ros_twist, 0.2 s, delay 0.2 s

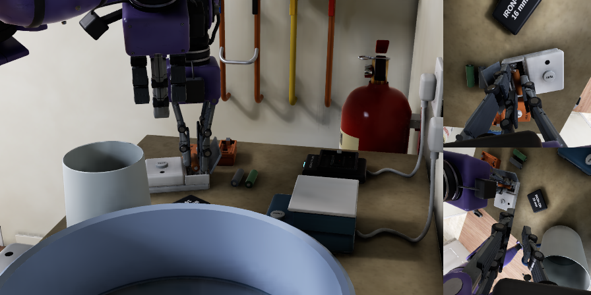R 575 38 202, -21 35 -91, 46 -79 -41, 22. L 553 181 55, 0 0 -100, -86 -51 0, 13. Camera 983 -664 458, -38 84 -38, 92 40 -2

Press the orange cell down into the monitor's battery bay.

right_twist: {linear: {x: 0.000, y: 0.000, z: 0.000}, angular: {x: 0.00, y: 0.00, z: 0.00}}
right_gripper: {position: 0.022}
left_twist: {linear: {x: 0.000, y: 0.004, z: -0.002}, angular: {x: 0.00, y: 0.00, z: 0.00}}
left_gripper: {position: 0.028}
